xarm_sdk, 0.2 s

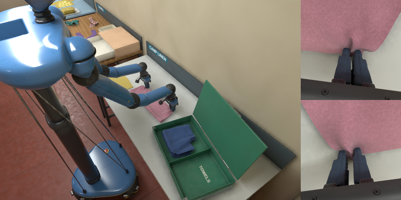R 622 -172 17, 14 0 -99, -1 100 0, 15. L 608 168 18, 15 0 -99, -2 100 0, 8. Base. Camera -38 -937 1111, 37 61 -70, 83 -55 -4
right.set_servo_cartesian([622.3, -171.7, 17.4, -179.9, 8.3, -179.2])
right.set_gripper_position(132)
left.set_servo_cartesian([608.1, 167.6, 18.2, -179.9, 8.5, -178.9])
left.set_gripper_position(75)
base.move(0.0, 0.0, 0.0)

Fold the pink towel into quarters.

right.set_servo_cartesian([622.4, -171.7, 15.5, -179.9, 8.3, -179.2])
right.set_gripper_position(131)
left.set_servo_cartesian([608.0, 167.9, 15.9, -180.0, 8.4, -178.9])
left.set_gripper_position(140)
base.move(0.0, 0.1, 0.0)
